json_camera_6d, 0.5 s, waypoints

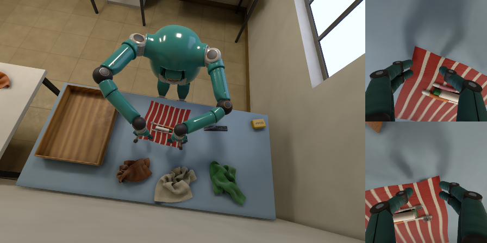R -253 96 1097, -10 36 93, -92 -38 5, 52, tips 0 -35 146, 12 34 146, -12 34 146. L -36 133 1107, -11 37 92, -99 8 -14, 52, tips 0 35 146, 12 -34 146, -12 -34 146. Base. Camera 1117, 10 -37 -92
{"right": {"position": [-0.253, 0.096, 1.097], "rotation": [-0.370, 0.851, -0.373, -0.923, -0.381, 0.048], "gripper": 0.052, "thumb": [0.000, -0.035, 0.146], "index": [0.012, 0.034, 0.146], "middle": [-0.012, 0.034, 0.146]}, "left": {"position": [-0.036, 0.133, 1.107], "rotation": [0.123, 0.925, -0.360, -0.987, 0.076, -0.144], "gripper": 0.052, "thumb": [0.000, 0.035, 0.146], "index": [0.012, -0.034, 0.146], "middle": [-0.012, -0.034, 0.146]}, "base": [0.000, 0.000, 0.000]}

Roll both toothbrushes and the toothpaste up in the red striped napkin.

{"right": {"position": [-0.256, 0.096, 1.097], "rotation": [-0.121, 0.917, -0.379, -0.988, -0.149, -0.044], "gripper": 0.052, "thumb": [0.000, -0.035, 0.146], "index": [0.012, 0.034, 0.146], "middle": [-0.012, 0.034, 0.146]}, "left": {"position": [-0.032, 0.135, 1.108], "rotation": [-0.128, 0.911, -0.392, -0.986, -0.161, -0.050], "gripper": 0.052, "thumb": [0.000, 0.035, 0.146], "index": [0.012, -0.034, 0.146], "middle": [-0.012, -0.034, 0.146]}, "base": [0.000, 0.000, 0.000]}
